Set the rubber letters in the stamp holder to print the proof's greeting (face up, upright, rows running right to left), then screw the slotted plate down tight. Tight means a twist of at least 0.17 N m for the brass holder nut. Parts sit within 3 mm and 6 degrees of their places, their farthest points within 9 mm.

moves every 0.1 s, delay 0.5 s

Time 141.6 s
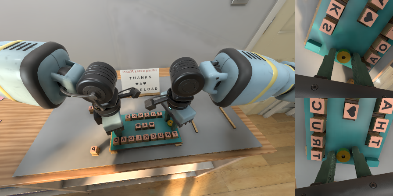C547 R522592303500600499454500589031e598537292 L474591297500600500537500407031e399520287 E500547

R499500500500442500500 L501500501501443500500
R499500500500443500500 L501500501501443501500
R500500500500443500500e500499500 L501500501500442501500
R501500500500447500469 L500500501500447500469
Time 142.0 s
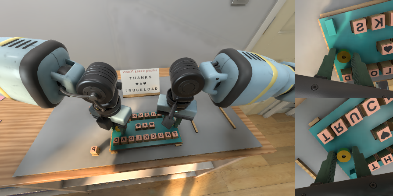C547 R522592303500600500401500514031e599537292 L475591297500600500597500476031e400517287 E500547

R500500500500466501500 L500500500500466500500
R500500500 L500500500500487500500
R500500501500498500500
R500500501500504500500 L500500500500504500500
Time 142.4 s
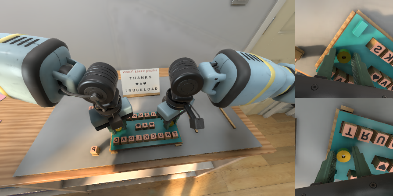C547 R522592303500600500424500434031e598539292 L475591298500600500582500557031e402513286 E500547

R500500501500524500500 L500500500500524500500e499501500
R500500501500545500500 L500500499500545500500
R500500500500556500500e499498500 L499500499500555500500
R500500500500558500500 L499500499499557500500
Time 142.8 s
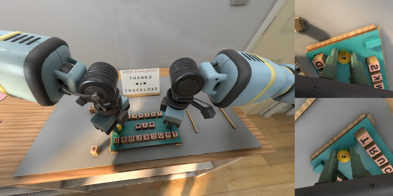C547 R522592303500600500466500406022e599539292 L475591298500600500544500590022e403512286 E500547

R500500500500558500500e500496500 L499500499499558500500e496506501
R500500500500557500500 L499500499499558500500
R500500500500557500500 L499500500499558500500
R500500500500557500500e499498500 L499500500499557500500e497508501
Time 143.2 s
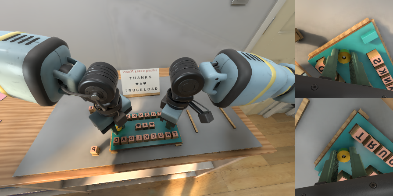C547 R522592303500600500438500422022e598538292 L475591298500600500571500571022e402512286 E500547

R500500500499558500500 L499500500499557499500
R500500500499558500500 L499500500499557499500e496506500
R499500500500557500500 L499500500499557499500
R499500500500557500500e500497500 L499500500499557500500
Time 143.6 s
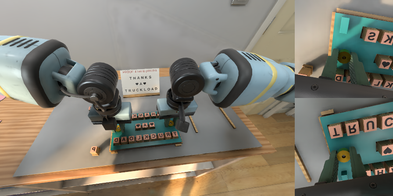C547 R522592303500600500400500495022e599537292 L475591297500600501600500494022e401516287 E500547

R499500500500557500500 L500500500499557500500
R499500500500557500500 L500500501499558499500e500506501
R499500501500557500500 L500500501499558499500
R499500501500557500500e500495500 L500500501499557500500
